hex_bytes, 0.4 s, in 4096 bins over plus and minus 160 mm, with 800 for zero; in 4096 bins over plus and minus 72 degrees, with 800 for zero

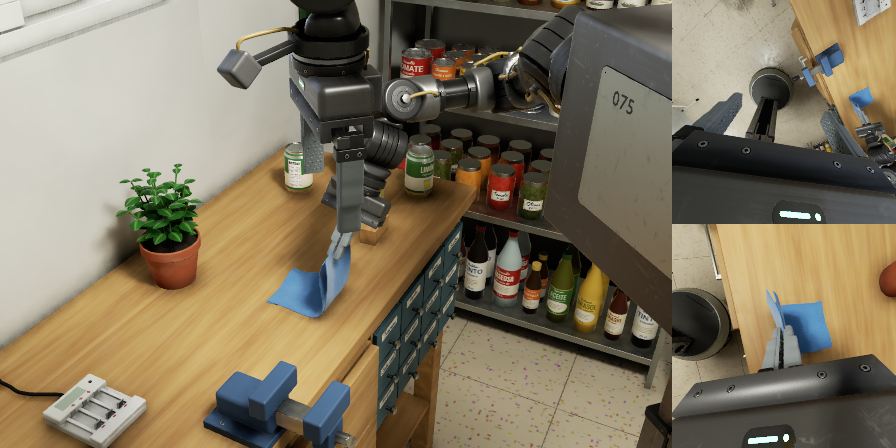R -4 722 1092, -38 88 -27, -87 -24 44, 3. L -8 330 609, 0 100 0, -29 0 96, 110. Camera 1723, 0 52 85, 100 1 0

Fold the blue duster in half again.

7C7A208669717F78B0FFF804804801800800800000
